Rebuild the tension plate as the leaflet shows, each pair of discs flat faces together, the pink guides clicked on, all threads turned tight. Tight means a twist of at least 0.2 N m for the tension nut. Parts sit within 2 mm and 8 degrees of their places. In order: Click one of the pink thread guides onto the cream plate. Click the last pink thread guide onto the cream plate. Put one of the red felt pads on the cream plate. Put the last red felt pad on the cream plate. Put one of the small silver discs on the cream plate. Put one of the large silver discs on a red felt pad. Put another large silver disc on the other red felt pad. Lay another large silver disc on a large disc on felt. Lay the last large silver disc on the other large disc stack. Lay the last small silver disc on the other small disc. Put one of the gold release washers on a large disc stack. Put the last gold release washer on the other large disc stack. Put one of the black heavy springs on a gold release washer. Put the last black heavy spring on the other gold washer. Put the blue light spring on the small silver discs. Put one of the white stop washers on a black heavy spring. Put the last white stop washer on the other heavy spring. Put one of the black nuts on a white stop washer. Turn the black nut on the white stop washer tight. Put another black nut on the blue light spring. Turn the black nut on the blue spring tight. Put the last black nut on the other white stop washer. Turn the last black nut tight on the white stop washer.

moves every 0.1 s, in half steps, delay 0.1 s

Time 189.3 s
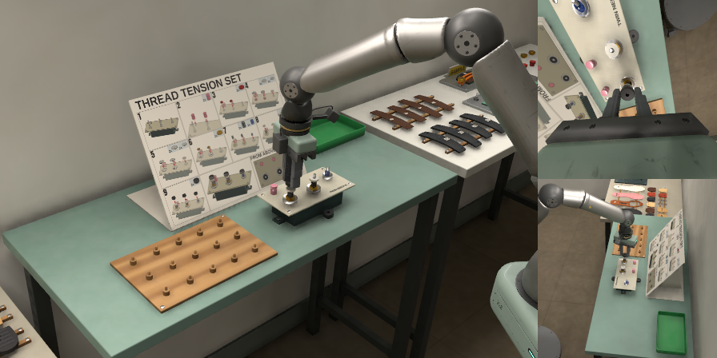C530 R517682560500600500544500410025e588583521

R498506500
R498504500500504500500
R498504500500526500500
R500504500500554500500
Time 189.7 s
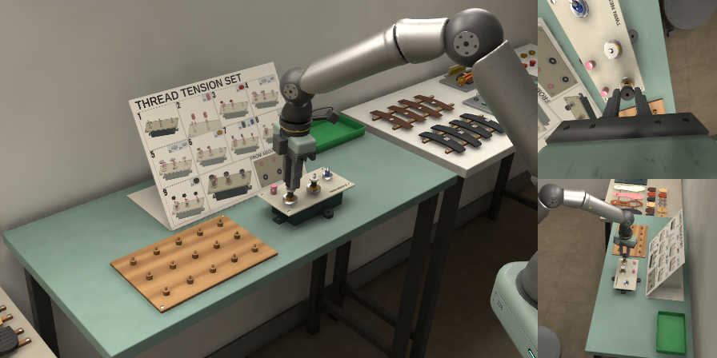C530 R517682560500600500541500409025e588583521

R500504500500582500500e491502487
R500502500500600500500
R498502500500606500500
R498502500500608500500
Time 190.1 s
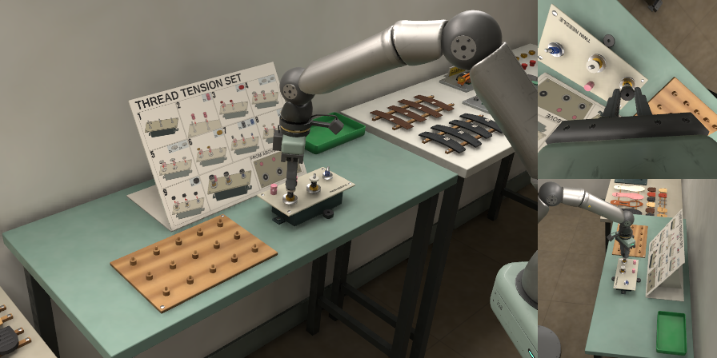C530 R517682560500600500468500405025e585583516

R498502500500608500500
R498502500500606500500
R498502500500608500500
R498502500500608500500
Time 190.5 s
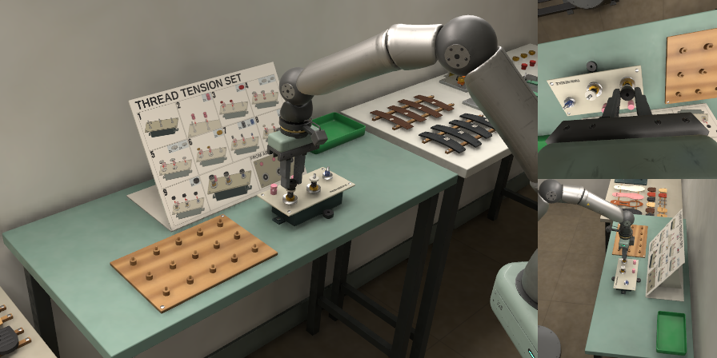C530 R517682560500600500409500458025e581584511

R498502500500608500500
R498502500500608502500
R498502500500606502500
R498502500500606500500
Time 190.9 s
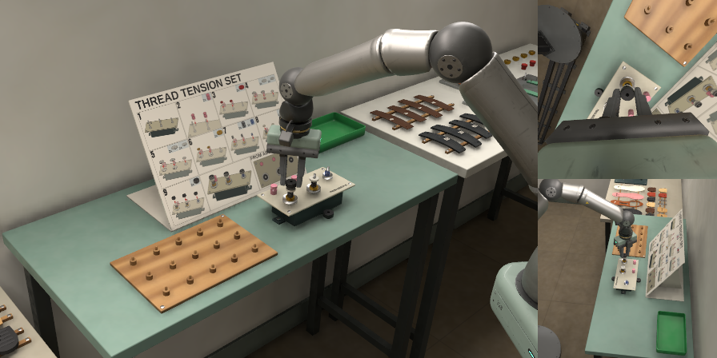C530 R517682560500600500407500538025e578585505

R498502500500608500500
R498502500500608500500
R498502500500606500500
R498502500500604500500
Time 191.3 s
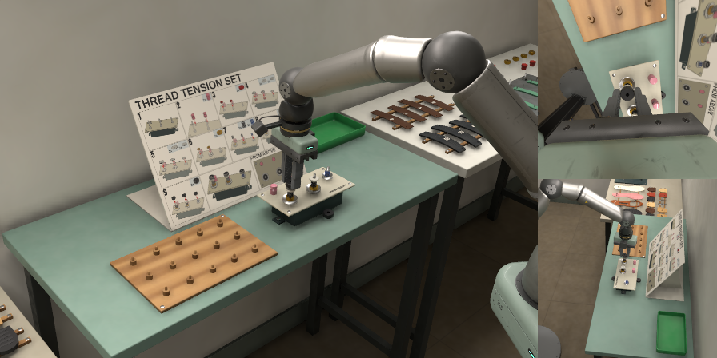C530 R517682560500600500464500593025e574588500

R498502500502590500500
R498502500502568500500
R498502500500538500500
hold
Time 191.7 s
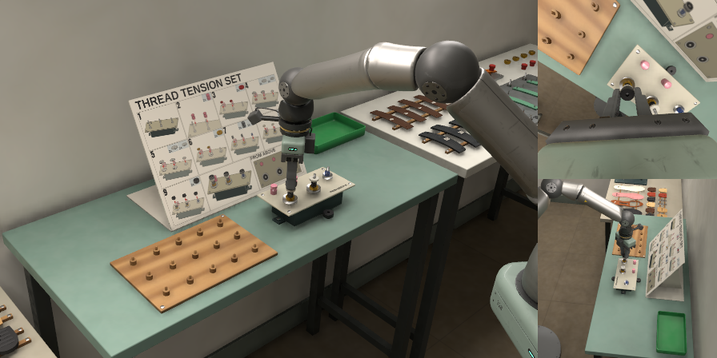C530 R517682560500600500515500599025e571590496

hold
R498502500500470500510
R498502500500438500500
R500502500500412500500
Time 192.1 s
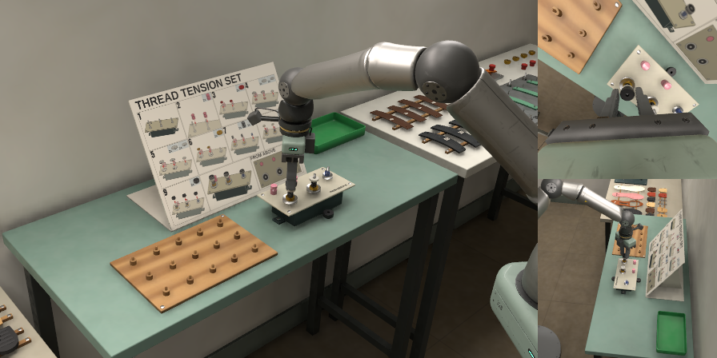C530 R517683560500600500501500600035e571590497

R502500500500396500500
R500498500500390502500
R500500500500388500500
R500498500500388500500
